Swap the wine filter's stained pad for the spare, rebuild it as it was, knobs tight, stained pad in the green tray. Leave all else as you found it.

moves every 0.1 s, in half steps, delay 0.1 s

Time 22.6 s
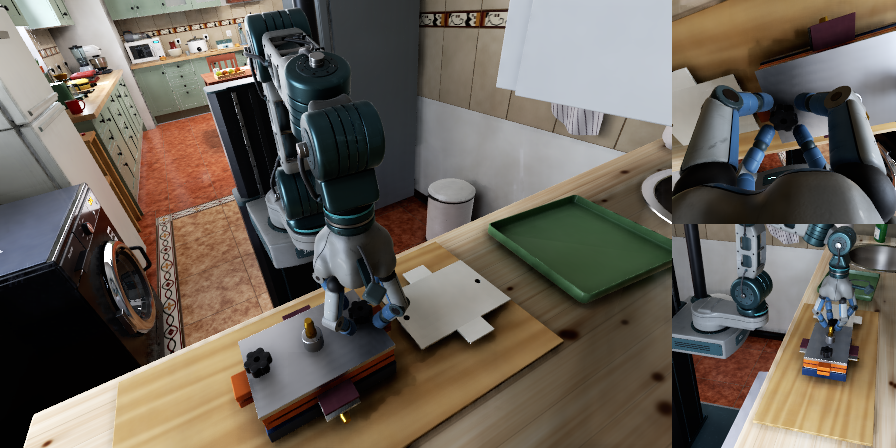C536 R501598327500600500418500557041t500470658i529500658m500530658r470500657e480517395

R500500500500496500500t500506500i494500500m500494500r505500500
R500500500500478500500t500506500i497500500m500494500r505500500
R500500500500454500500t500505500i499500499m500495500r500500499e484500495
R500500500500422500500t500501499i496500498m500498499r503500499
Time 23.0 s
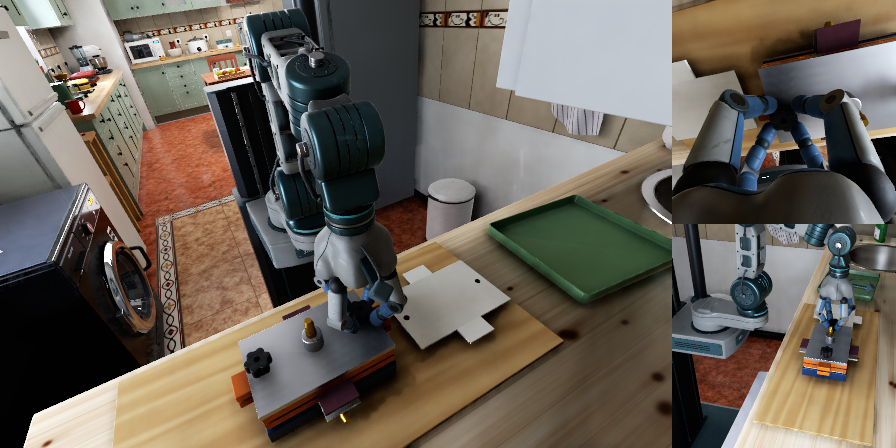C536 R501598327500600500412500547030t500476658i526500659m500525658r474500658e480517394

R500502500500396500500t500510495i481500492m500484492r516500493
R500500500500384500500t500518490i469500484m500472484r530500485
R499500502500382500500t500524486i462500476m500464477r538500477
R499498502500384500500t500523487m500466478
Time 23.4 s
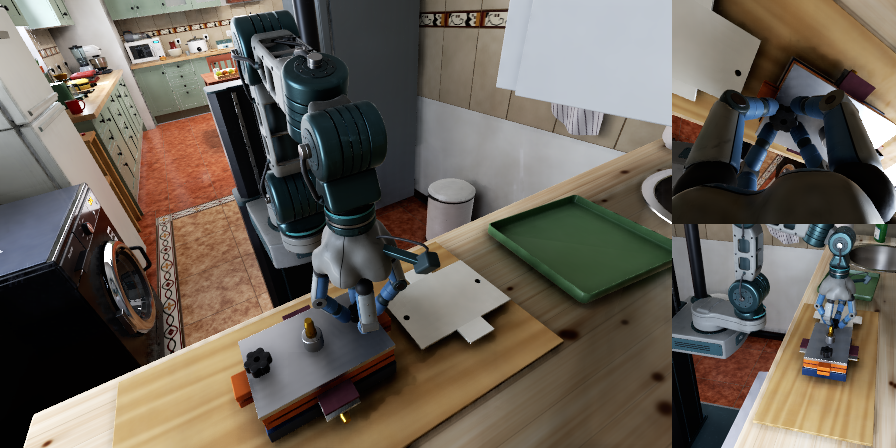C536 R501598327500600500401500484026t500477657i524500658m500523657r474500657e475517393

R500498500500384500500t500522488
R500498500501382498500i463500477
R498498499501382498500
R498498499500384500500
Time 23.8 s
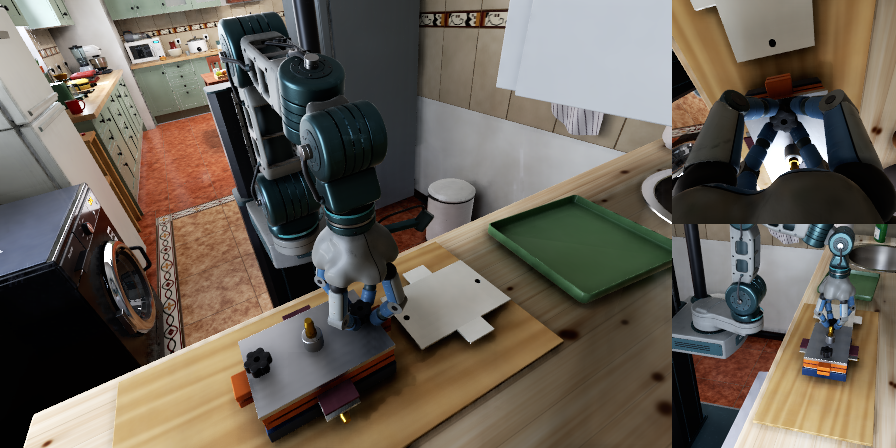C536 R501598328500600500458500409025t500478656i524500658m500522657r475500657e471517391

R500498500500384500500
R498498499500384500500
R498498499500382500500
R500498500500382500500e480502486
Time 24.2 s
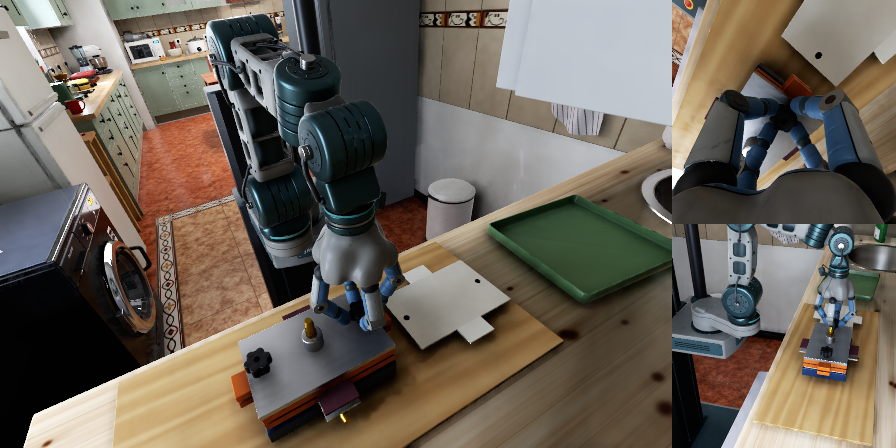C536 R501598328500600500542500409025t500478656i524500658m500522657r475500657e467517389

R500498500502384501500
R500498500500384500500
R500498500500384500500
R500498500500382500500
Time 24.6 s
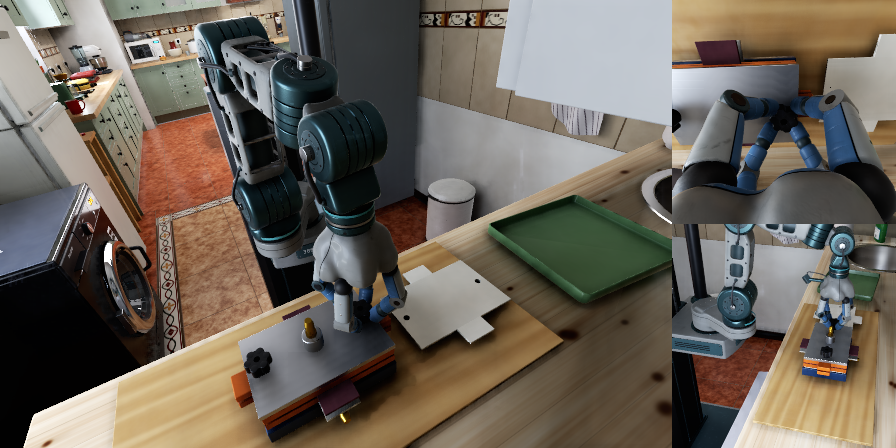C536 R501598328500600500596500473025t500478656i524500658m500522657r475500657e463517387

R500498500500382500500
R500498500500382500500
R500498500500384500500
R500498500500384500500
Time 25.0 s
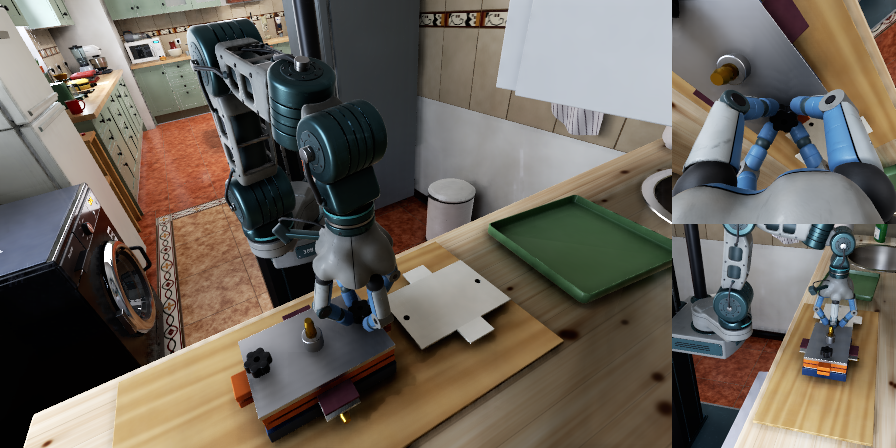C536 R501598328500600501583500556025t500478656i524500658m500522657r475500657e461517386

R500498500498390499500
R500498500498430499500t500521489i462500476m500466478r537500477
R500498500499474502500
hold
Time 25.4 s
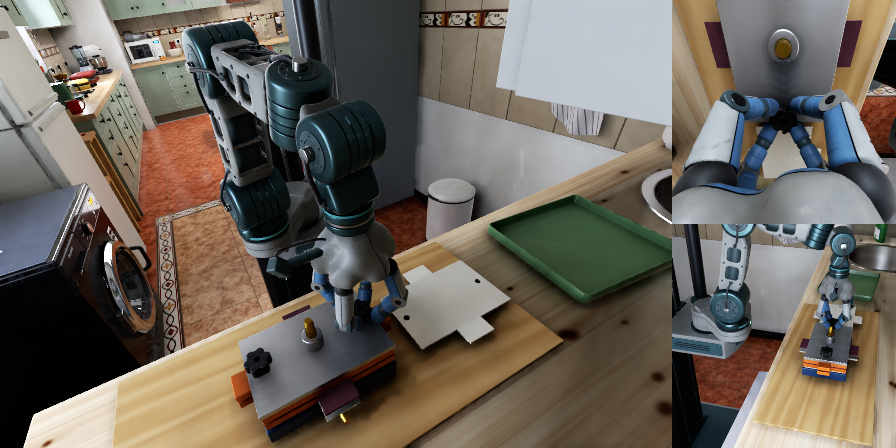C536 R501598328500600500534500594025t500478656i524500658m500522657r475500657e460518385

hold
R500498500498502499500t500516492i471500484m500474485r529500484
R500498500500506500500t500505498i490500496m500491496r510500496
R500498500500520500500t500499500i501500500m500501500r499500500
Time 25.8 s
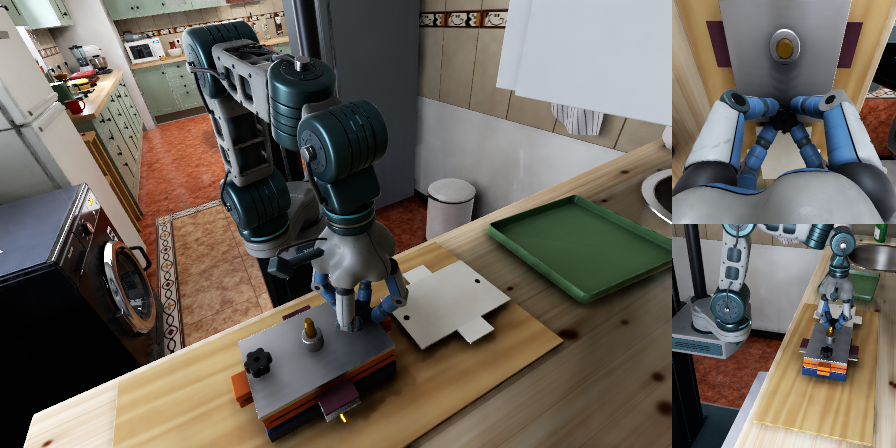C536 R501598328500600500534500594025t500478656i524500658m500522657r475500657e460518385

R500498500500540500500t500497500i503500500m500503500r497500500
R500498500500572500500t500496500i505500500m500505500r495500500
R500500500500602500500t500493500i506500499m500508499r494500499
R500500500500614500500t500492501m500508500r496500500
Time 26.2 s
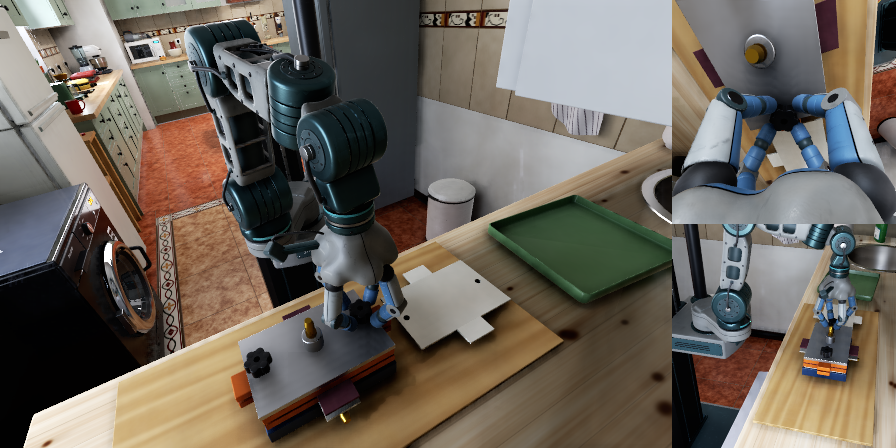C536 R501598328500600500568500573034t500474657i528500658m500527657r471500658e461517385

R500500500500616500500t500495501i502500500m500505500r498500500
R500500500500616500500t500499500m500501500
R500500500500616500500m500499500e506500502
R500500500500616500500t500501500
